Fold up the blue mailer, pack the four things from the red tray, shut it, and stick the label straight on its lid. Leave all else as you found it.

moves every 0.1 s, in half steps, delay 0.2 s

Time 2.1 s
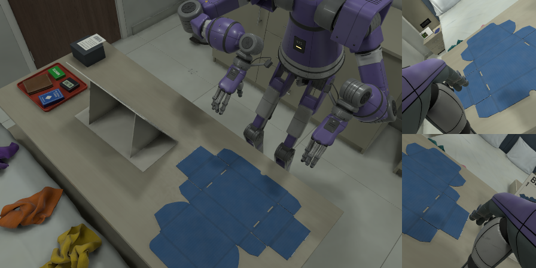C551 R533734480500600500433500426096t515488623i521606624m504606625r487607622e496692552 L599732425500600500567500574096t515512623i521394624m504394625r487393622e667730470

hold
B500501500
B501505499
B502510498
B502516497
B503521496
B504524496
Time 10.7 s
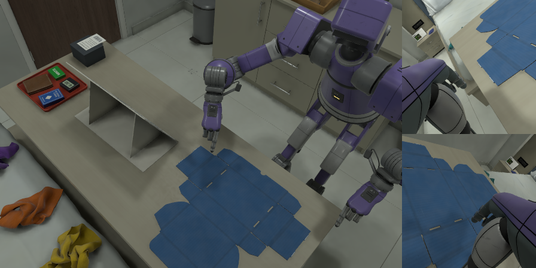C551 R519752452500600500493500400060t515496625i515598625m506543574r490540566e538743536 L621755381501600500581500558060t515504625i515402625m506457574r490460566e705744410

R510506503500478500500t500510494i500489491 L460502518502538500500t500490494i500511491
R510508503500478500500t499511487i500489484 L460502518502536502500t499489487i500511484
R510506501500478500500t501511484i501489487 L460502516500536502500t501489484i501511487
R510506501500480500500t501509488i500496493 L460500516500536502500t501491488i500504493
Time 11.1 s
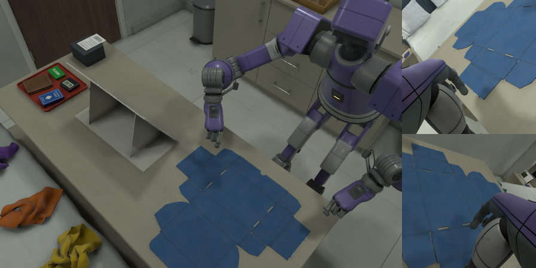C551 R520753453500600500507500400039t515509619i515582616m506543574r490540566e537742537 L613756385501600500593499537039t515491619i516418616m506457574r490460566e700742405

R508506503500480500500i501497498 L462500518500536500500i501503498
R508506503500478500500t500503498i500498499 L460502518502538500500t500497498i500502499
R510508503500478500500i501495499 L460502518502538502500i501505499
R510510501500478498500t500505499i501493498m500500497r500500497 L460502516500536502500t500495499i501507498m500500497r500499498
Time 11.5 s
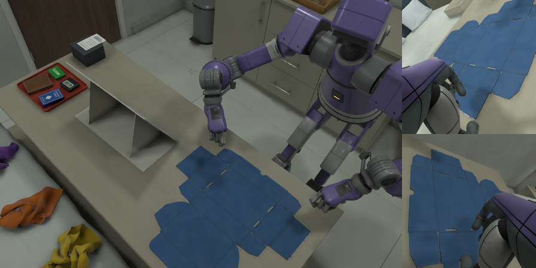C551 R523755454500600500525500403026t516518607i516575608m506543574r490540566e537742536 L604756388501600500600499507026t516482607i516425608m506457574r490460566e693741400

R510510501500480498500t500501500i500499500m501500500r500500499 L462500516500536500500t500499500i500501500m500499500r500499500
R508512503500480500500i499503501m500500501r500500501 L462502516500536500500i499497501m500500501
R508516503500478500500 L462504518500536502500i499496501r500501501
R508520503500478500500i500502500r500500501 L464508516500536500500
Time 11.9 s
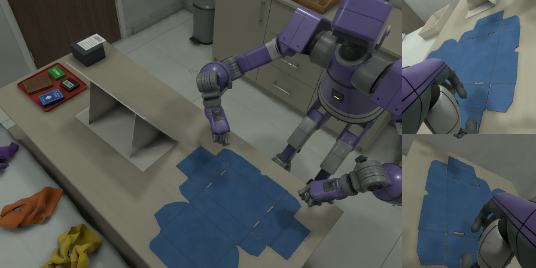C551 R525757454500600500539500408024t516520607i516574608m506543574r490540566e537742535 L595756392500600500598500480024t516480607i516426608m506456574r490459566e684742396

R508528503500478500500 L466516516500536500500
R506538503500480500500 L470528515502534500500
R504550500500480500500 L481556512502534500500
R504552500500484500500 L491574507500532502500
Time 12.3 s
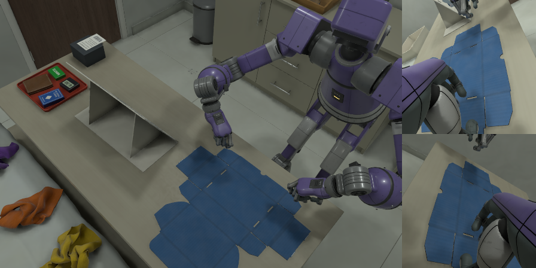C551 R526763455500600500552500415025t516519607i517575607m506543574r490540566e538743535 L589760395500600500590500457025t516481607i516425608m506457574r490460566e674743395

R504536500500490500500 L500556504500520502500
hold
R500500502
hold
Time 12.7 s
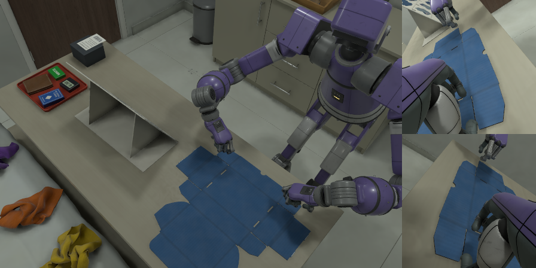C551 R527770455500600500559500419025t516519607i517575607m506543574r490540566e539745535 L588770396500600501583501444025t516481607i516425608m506457574r490460566e673746397

L500500500
hold
Li504506504
Li504509500
Li504512495
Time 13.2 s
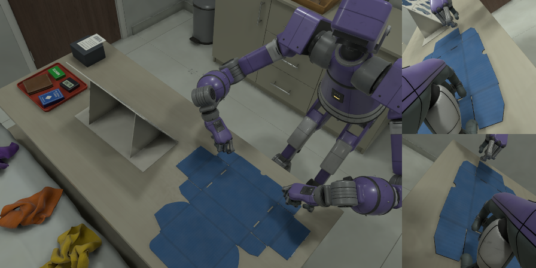C551 R526770455500600500559500419025t516519607i517575607m506543574r490540566e539745535 L588770396500600501583501444023t516481607i519428610m506457574r490460566e673746397

Li503512495
Li502511494
Li500510493
Li499510492
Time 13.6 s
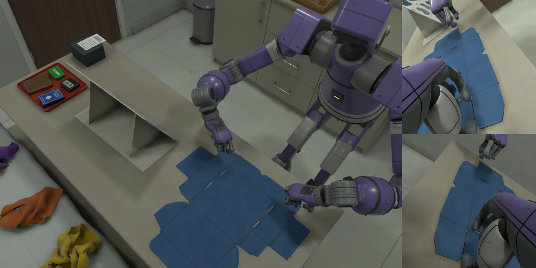C551 R526770455500600500559500419025t516519607i517575607m506543574r490540566e539745535 L588770396500600501583501444017t516481607i522442604m506457574r490460566e673746397

Li499509492
Li499508491
Li499507491
Li499506491
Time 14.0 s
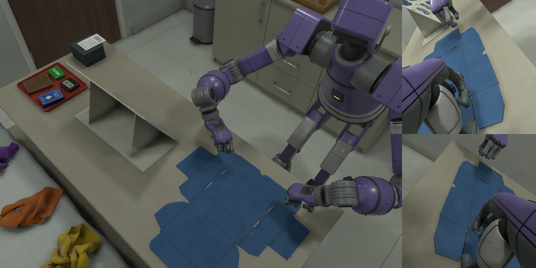C551 R526770455500600500559500419025t516519607i517575607m506543574r490540566e539745535 L588770396500600501583501444010t516481607i521455591m506457574r490460566e673746397

Li499505491
Li500505490
Ri504494504 Li500504490
Ri504491500 Li500504491
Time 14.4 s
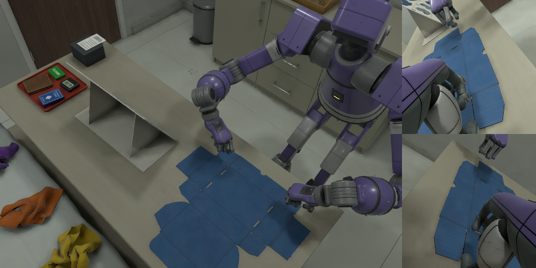C551 R526770455500600500559500419025t516519607i517575607m506543574r490540566e539745535 L588770396500600501583501444007t516481607i520461581m506457574r490460566e673746397

Ri504488495
Ri502488495
Ri501489494
Ri500490493
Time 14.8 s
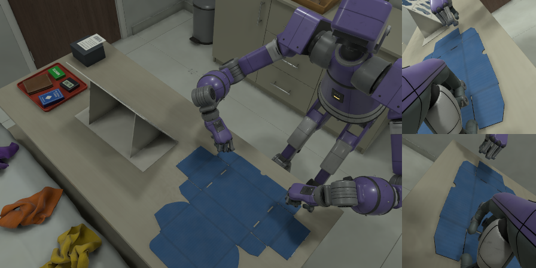C551 R526770455500600500559500419018t516519607i521562605m506543574r490540566e539745535 L588770396500600501583501444005t516481607i520465572m506457574r490460566e673746397

Ri500490492
Ri499491492
Ri499492491
Ri497493491
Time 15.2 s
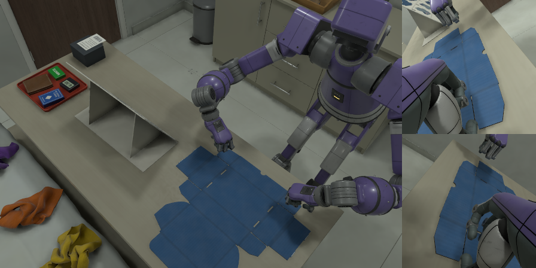C551 R526770455500600500559500419011t516519607i521547595m506543574r490540566e539745535 L588770396500600501583501444005t516481607i520465572m506457574r490460566e673746397

Ri500494491
Ri500495491
Ri500495490
R502520500i500496490 L502520502
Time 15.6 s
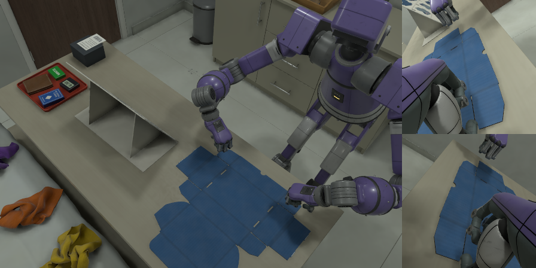C551 R526770455500600500559500419008t516519607i520540584m506543574r490540566e539745535 L588770396500600501583501444005t516481607i520465572m506457574r490460566e673746397

R510556501i499496492 L505556507
R512570501i500498495 L505570509
R508554501 L503554506
R502532500 L500532502
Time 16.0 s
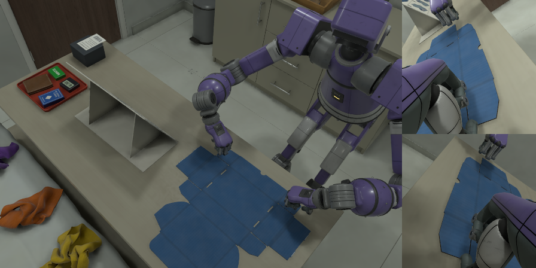C551 R528779455500600500559500419005t516519607i520535573m506543574r490540566e542748536 L589779397500600501583501444005t516481607i520465572m506457574r490460566e676748400

R500526500 L500524502
R500518500 L500516500
hold
L498514500
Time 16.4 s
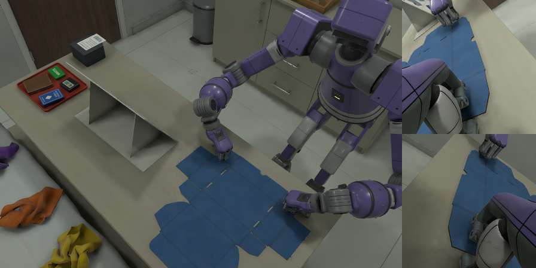C551 R528784455499600500559500419005t516520606i520535572m506543574r490540566e543749537 L589783397499600500583500445004t516480606i520465572m506457574r490460566e676750401

hold
hold
R500508498 L498510502
R500506496 L498506502
R507504493 L493506507
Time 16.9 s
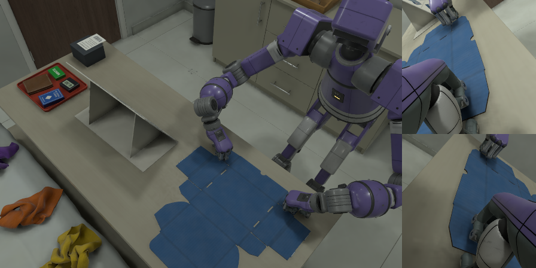C551 R528784455499600500559501419005t516520606i520535572m506543574r490540566e543749537 L589783397500600500583500445005t516481606i520465572m506457574r490460566e676750401

R513504487 L487506513
R516504484 L484506516
R514504485 L484504514
R513504487 L489506513
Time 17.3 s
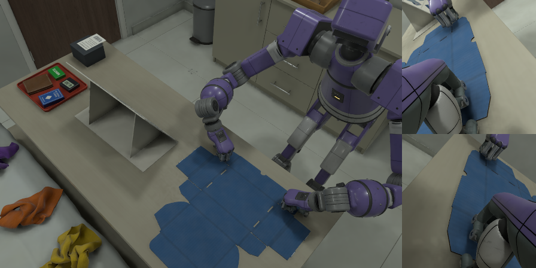C551 R530783454499600500559501419007t516518607i520535572m506543574r490540566e544749535 L587783399500600500583500445006t516482607i520465572m506457574r490460566e674750401

L491506511
R509500491 L493500509
R509492493 L491492509
R509486491 L491486509
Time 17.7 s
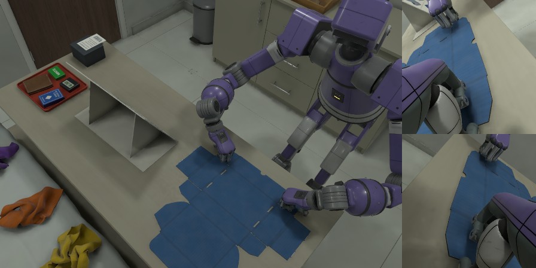C551 R530783453499600500559501419010t516515609i520535572m506543574r490540566e544749535 L587783399500600500583500444009t515485608i520465572m506457574r490460566e674750401

R509482491 L491482509
R511478491t501505497 L491478511t501495497
R513476489 L489476513
R516474486 L486474515
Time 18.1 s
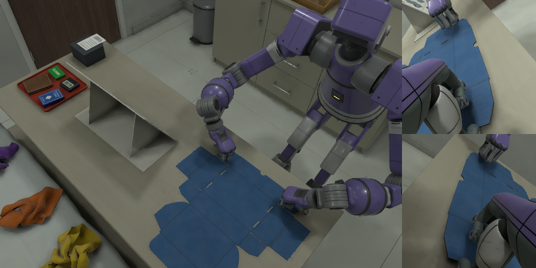C551 R531779453499600500559501419010t515514609i520535572m506543574r490540566e543749535 L586779400500600500583500444010t515486609i520465572m506457574r490460566e673749401

R518474484 L484472518
R522478480 L481474522
R525480479500500498500 L477478524502500500500
R527486475506500503500 L475484527499500494500
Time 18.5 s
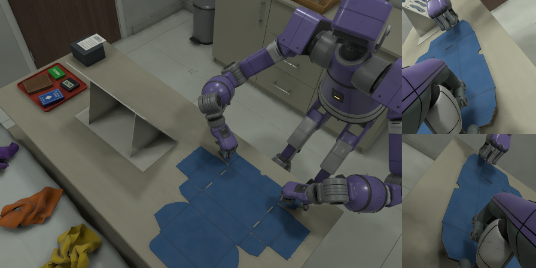C551 R532774451499600500559501419011t515514609i520535572m506543574r490540566e541747533 L584774401500600499583500444010t515486609i520465572m506457574r490460566e671748399

R529492473511500505500 L473490529493500487500
R529498471515500510500 L471498529490500485500
R529506471519500512500 L471504529490500483500
R530510469519500512500 L470510531488500481500
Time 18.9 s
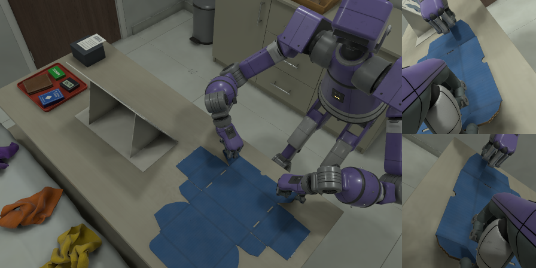C551 R536769447493599508558511420009t515516608i520535572m506543574r490540566e539745526 L581769405508599494583490445009t515484608i520465572m506457574r490460566e662746397

R529516471519500510500 L471516529488500481500
R525522475517500508500 L473522525490500481500
R520522480515500506500 L480522518494500485500
R507504493500500498500 L493504505504500500500
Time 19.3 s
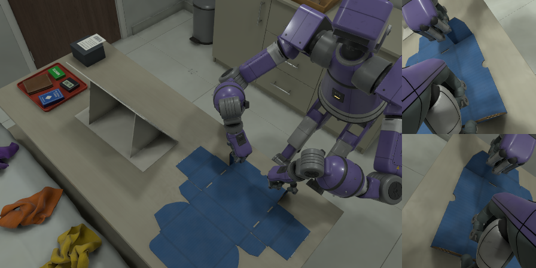C551 R542767442483596521556527422004t516520606i520535572m506543574r490540566e539743515 L575767410522596484580473447004t515480606i520465572m506457574r490460566e649744397

R493486507483500486500 L507486491514500516500
R473478527476500481500 L529478473517500524500
R455480545476500481500 L547480457517500526500e583510495
R448506554476500483500 L554506450517500524500
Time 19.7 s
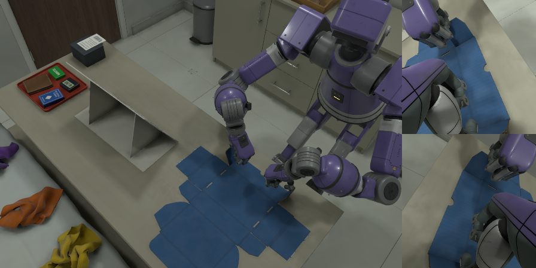C551 R540765443489598515558518421005t516519606i520535572m506543574r490540566e538744519 L576765409515598490582482445005t516480606i520465572m506457574r490460566e653745397

R448532551478500483500e518516572 L552534449516500522500
R471560527487500490500 L527560471509500513500
R496572502 L503572494
R512550485 L485548512
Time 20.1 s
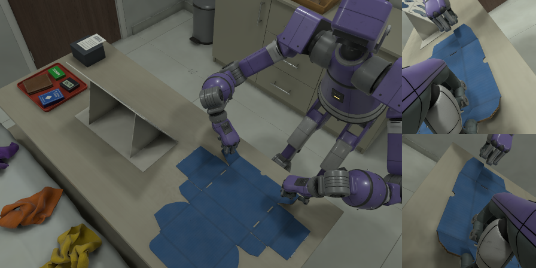C551 R532773452500600500559500419005t516519606i520535572m506543574r490540566e541747533 L585773400500600500583500444005t516481606i520465572m506457574r490460566e671748399

R521512478500502500500 L478512520500498500500
R523486476498508498500 L475486521502492502500
R521476476494514495500 L475476521503486506500
R521474474491520495500 L473474521505480509500
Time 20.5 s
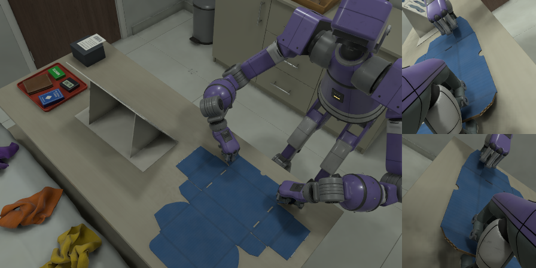C551 R535775447501600499556499417005t516519606i520535572m506543574r490540566e543749531 L581775404499600501585502447005t516481606i520465572m506457574r490460566e669750401

R521476470489524495500 L471476521507474511500
R524482468487526494500 L467480522507472513500
R526490467487528494500 L467488524505472513500
R528498467487530494500 L467498526505472513500
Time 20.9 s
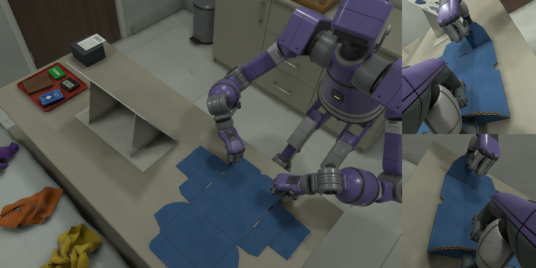C551 R540771441504599490540489409005t516519606i520535572m506543574r490540566e546752531 L574770409490599504593511464005t516481606i520465572m506457574r490460566e667753404

R526504467487528494500 L467504526504472515500
R523512470486526496500 L469512525504472515500
R521518472486528498500 L471518521502472514500
R519522478486526498500 L478522518501476512500
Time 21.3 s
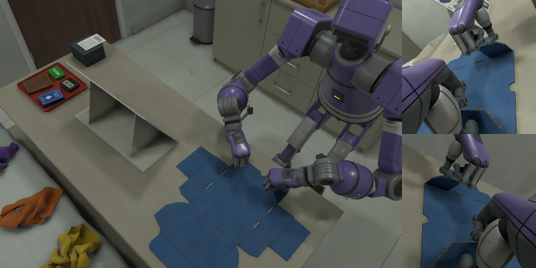C551 R545771434505598481522480405005t516519606i520535572m506544575r490540566e553758531 L567771413481598504596520482005t516481606i520465572m506457574r490460566e666759412

R514526481488524499500 L482526514501476512500
R510526487490522499500 L487528509501478512500
R507526491490520501500 L489526507499480510500
R505522494492514501500 L494522503499484508500
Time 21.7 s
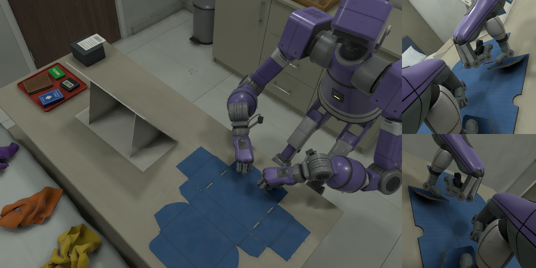C551 R548777430501596471503471404005t516519606i520535572m506544575r490540566e563764532 L563777416471596501596529501005t516481606i520465572m506457574r490460566e668765422

R502518496494510501500 L496516502499490506500
L500510500500494504500
R500512498500502500500
L498512500
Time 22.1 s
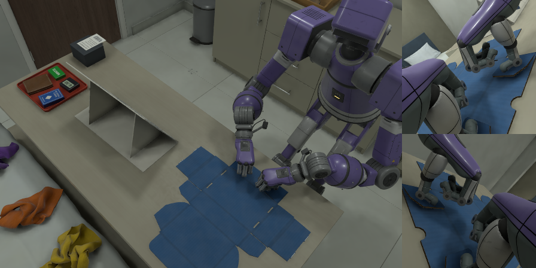C551 R549778429498595468497468405005t516520606i520535572m506544575r490540566e568766534 L562778417467594498594533507004t515480606i520465572m506457574r490460566e669767427

hold
R500504498t502508501i502505515 L498504498500502498500t502492501i501494515
R494466499504490498500t502508498i499529534 L499466494500510496500t503492498i499471534
R488422501508480499500t501505500i497531530e437472469 L501424488499520492500t502495500i498469530e466474440
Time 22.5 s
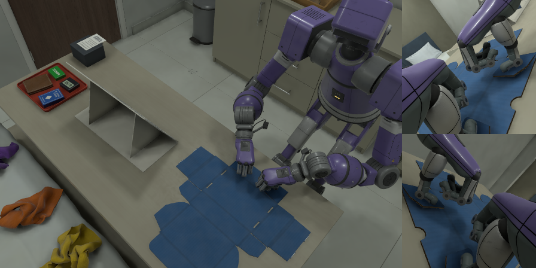C551 R549778429499595468497468405004t516521606i521536576m506544575r490540566e568766534 L562778417468595498595532507004t515479606i520465576m506457574r490460566e669767427

R485414510512472503500t500499500e425460467 L512414483497528488500t500501500e464462426
R486432521514466504500t500496501i497514504e428456476 L522432484498534486500t499504501i496486505
R485456526516462504500 L528456485496536485500
R485472530515462506500t500498500 L530472485496538483500t500502500
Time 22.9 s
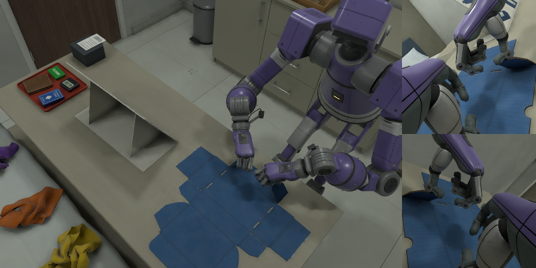C551 R546764431502597476515476404016t517525606i518567606m506544574r490540566e554759528 L564764414476597502596524489015t517475606i518433606m506457574r490460566e663760413

R486484531515464506500 L532484487496538483500
R486490533515464506500 L534490488496536485500t500501500
R486494533515464506500 L534494488496536485500
R486494533515466506500 L534494488494536485500
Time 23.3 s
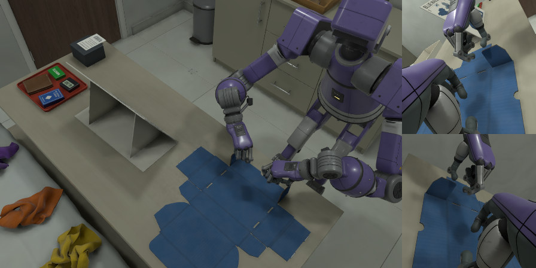C551 R543760439503599488541488410020t517523606i517571607m506544574r490540566e544751527 L572759411487599503592513463019t517477606i517429608m506457574r490460566e662752403

R488494533515466506500 L532496487494534485500
R490494531514466504500 L531496489496532485500
R492498519508478503500 L521498494497522490500
R495500508504492500500
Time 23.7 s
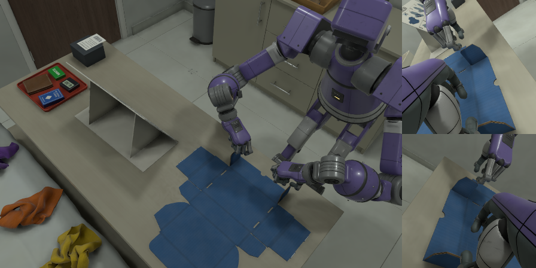C551 R540758446500600499565499424020t517523606i517571607m506544574r490540566e539745525 L580758409499600501579501438020t517478606i517429608m506457574r490460566e661746398

hold
hold
hold
hold
R502500498
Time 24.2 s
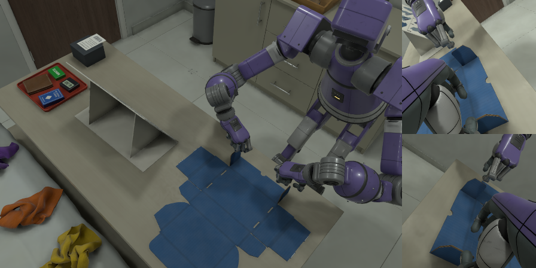C551 R540758447500600500566500425020t517523606i517571607m506544574r490540566e538744525 L580758409500600500578500437020t517478606i517429608m506457574r490460566e660746397

hold
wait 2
R500504498 L500504496
R501512494 L499510494
R500532496500502500500 L501530494
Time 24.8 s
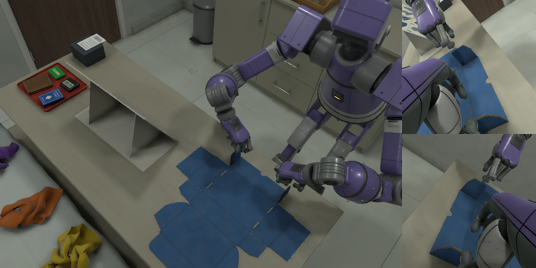C551 R540758447500600500566500425020t517523606i517571607m506544574r490540566e538744524 L580758409500600500578500437020t517478606i517429608m506457574r490460566e660746397

R500548500 L500548498
R500554500 L500556500
R500550500 L500550502
R500534500 L500532500
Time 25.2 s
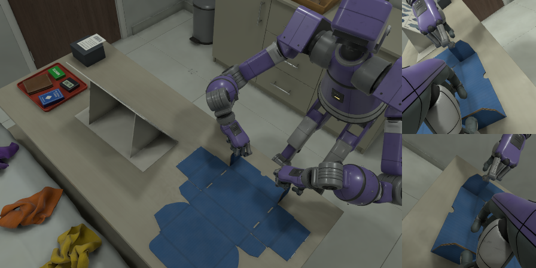C551 R540766446500600500565500424020t517523606i517571607m506544574r490540566e541747526 L580766408500600500578500437020t517478606i517429608m506457574r490460566e663748399

hold
hold
hold
hold
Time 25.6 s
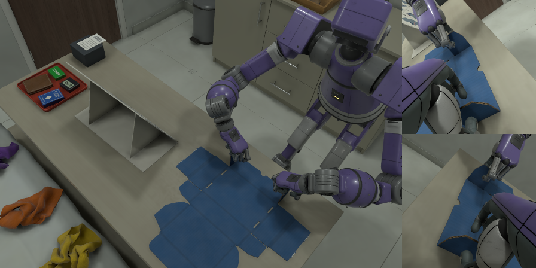C551 R540771446500600500565500424020t517523606i517571607m506544574r490540566e542748527 L580771408500600500578500437020t517478606i517429608m506457574r490460566e664749400

Rt500502500i500498500 Lt500497500i500503500
Rt500505500i500496500 Lt501495500i501505500
Ri500496500 Li501505500
Ri500496500 Lt500497500i500505500
Ri500496500 Li501505500
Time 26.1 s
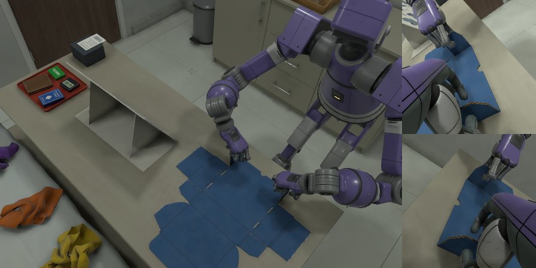C551 R540771446500600500565500424014t517527606i517568607m506543574r490540566e542748527 L580771408500600500578500437014t518474606i517433608m506457574r490460566e664749400

Rt500501500i500496500 Lt500498500i501505500
Rt500502500i500496500 Lt500498500i501505500
Rt500503500i500495500 Lt500497500i500505500
Rt500503500 Lt500496500i500505500
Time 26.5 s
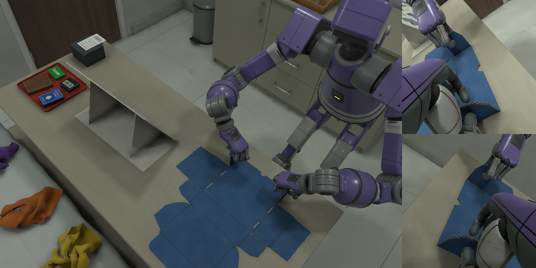C551 R540771446500600500565500424010t517529606i518564607m506543574r490540566e542748527 L580771408500600500578500437008t517471606i518439608m506457574r490460566e664749400

Rt500503500i500495500 Lt500496500i500505500
Rt500503500i500495500 Lt500496500i500505500
Rt500503500i500495500 Lt500501500i501505500
Rt500498500i500495500 Lt500500499i500501499
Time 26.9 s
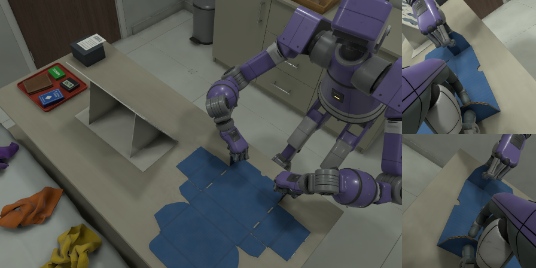C551 R540771446500600500565500424003t517533606i518558608m506543574r490540566e542748527 L580771408500600500578500437001t517467607i519445609m506457574r490460566e664749400

Ri501495500 Lt501497498i501502497m500500498r500499498
Rt500499500i500497500 Lt501493497i501504496m500500497r500500497
Rt501504499i501498499m500500499r500500499 Lt501493497i501505497m500500497r500500497
Rt501507498i501497497m500500497r500500497 Lt501493497i501505498m500500497r500500497
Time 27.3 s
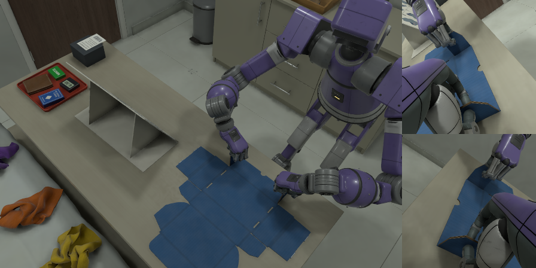C551 R540771446500600500565500424002t517531606i519553608m506543574r490540566e542748527 L580771408500600500578500437000t518466606i520448606m506456573r490460564e664749400

Rt501509496i501494496 Lt501493497i501505499m500500497r500500497
Rt501508496m500500497r500500497 L500500500t501492497m500500497r500500497
Rt501509496i501496498m500500497r500500497 Li500504498m500500497r500499497
Ri501496499m500500497 Lm500500497r500499497
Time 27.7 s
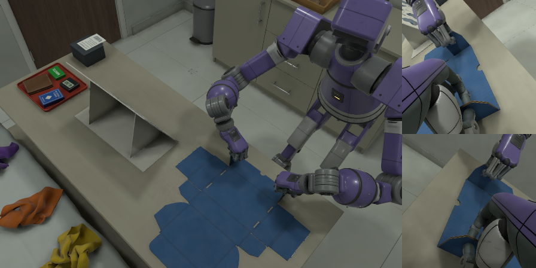C551 R540771446500600500565500424000t518534606i520549605m506545572r490540563e542748527 L580771408500600500578500437000t518465606i521451606m506455570r490460560e664749400

Rm500500497r500500497 Lm500500497r500499497
R502500500m500500497r500501497 L502502502m500500497r500499498
R515500510500502500500m500500497 L513502508500502500500m500500497
R530500519500504500500m500500497r500501497 L527502513500504500500i501505497m500500497r500499499
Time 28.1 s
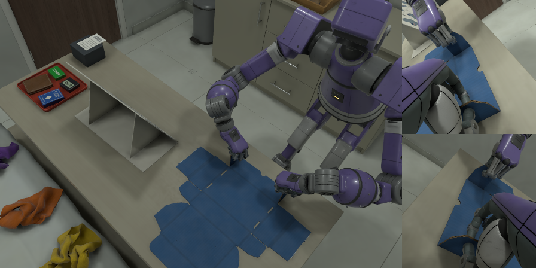C551 R541771446500600500565500424000t518535607i521549606m506546569r490541559e542748527 L580771408500600500578500437000t518464606i520450606m506455566r490458557e664750400

R538500524500504500500m500500497r500501498 L532500516500504500500
R538500522500504500500i500496497m500500497 L532500518500504500500
R538500522500504500500 L532502518500504500500
R536500522500504500500m500500498r500501499 L530502515500504500500e525506509
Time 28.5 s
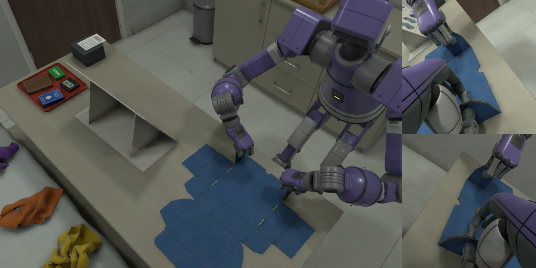C551 R548771451500600500563500422000t518535606i522550606m506546566r490542557e544750533 L587771412500600500576500435000t518464606i520449607m506455564r490457556e670750401

R523500515 L521500510
Rm500499498
R500500500
L498502498
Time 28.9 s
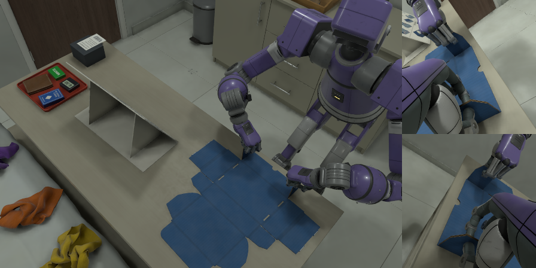C551 R552771453500600500562500421000t518536606i522550606m506546564r490543556e546751537 L590771414499600500575500434000t518464606i520449607m506455564r490457556e674751402

Rt501506497 Lt501495497i501504497m500500499
Rt500502499i499498499 Lt500498499i500502499
Rt500499500i500501500 Lt500501500i500499500m500500501
Rt500499500 Lt500502500m500500501
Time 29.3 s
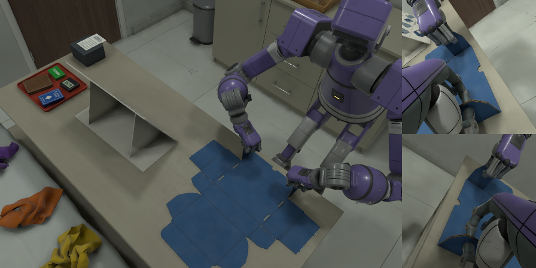C551 R552771453500600500562500421000t518535607i522550606m506545563r490543556e546751537 L590771413500600500575500434000t518464606i520449606m506455563r490457556e674751402

Rt500498500i501502500 Lt500502500i500498500
Rt500497500i501503500 Lt500503500i500497500
Rt500494501i500509501m500499504r500499503 Lt500506501i499492500m500501501r500501502
Rt499490501i499514501m500500506r500498506 Lt499510501i498486501m500501505r500501505
